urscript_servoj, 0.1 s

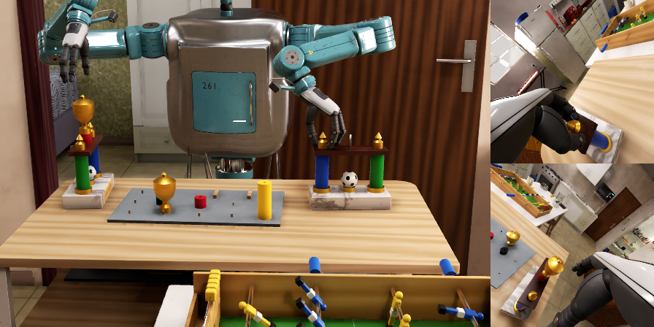R joints 86 70 -42 122 76 -97 44, 462 -329 317, 0 0 -100, 100 0 0, 96, tips 15 -12 123, 21 106 124, 4 106 125. L joints 114 50 -110 109 69 -104 132, 502 335 167, 0 0 -100, -26 -97 0, 26, tips 15 -26 124, 24 -67 125, 7 -67 126. Torso joints 268. Base. Camera 2275 473 617, -94 -18 -27, -19 98 -1
servoj([1.4943, 1.2190, -0.7377, 2.1271, 1.3309, -1.6970, 0.7715]) # right
rq_move(0) # right
set_thumb([0.015, -0.012, 0.123]) # right
set_index([0.021, 0.106, 0.124]) # right
set_middle([0.004, 0.106, 0.125]) # right
servoj([1.9906, 0.8695, -1.9200, 1.9072, 1.2040, -1.8123, 2.2964]) # left
rq_move(186) # left
set_thumb([0.015, -0.026, 0.124]) # left
set_index([0.024, -0.067, 0.125]) # left
set_middle([0.007, -0.067, 0.126]) # left
set_torso([0.268])
set_base([0.000, 0.000, 0.0000])

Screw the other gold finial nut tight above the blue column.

servoj([1.4884, 1.2213, -0.7394, 2.1295, 1.3290, -1.6916, 0.7728]) # right
servoj([2.0411, 0.7035, -2.0425, 1.6482, 1.5100, -1.8772, 2.6732]) # left
rq_move(193) # left
set_thumb([0.015, -0.029, 0.124]) # left
set_index([0.024, -0.065, 0.125]) # left
set_middle([0.007, -0.064, 0.125]) # left
set_torso([0.270])
